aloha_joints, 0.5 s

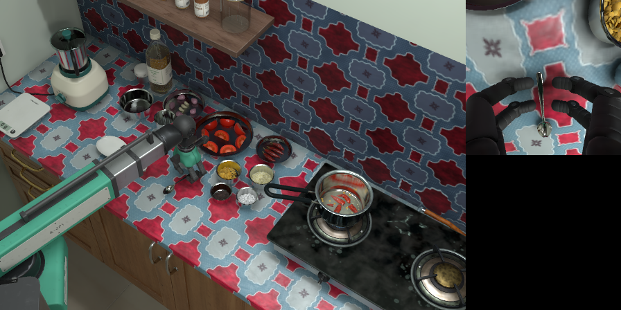R joints 56 75 75 0 -90 91, 404 -523 816, 0 -1 -100, -83 -55 0, 22, tips 19 -19 131, 18 19 131, -18 19 130, -18 -19 131. Torso joints 732. Camera -875 -470 2481, 62 -10 -78, -16 -99 0
[0.975, 0.075, 0.075, -0.002, -1.563, 1.582, 0.18, 0.019, -0.019, 0.131, 0.018, 0.019, 0.131, -0.018, 0.019, 0.130, -0.018, -0.019, 0.131, 0.732]

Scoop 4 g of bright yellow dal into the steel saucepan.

[1.007, 0.046, 0.046, -0.007, -1.142, 1.576, 0.17, 0.019, -0.019, 0.131, 0.018, 0.019, 0.131, -0.018, 0.019, 0.130, -0.018, -0.019, 0.131, 0.732]
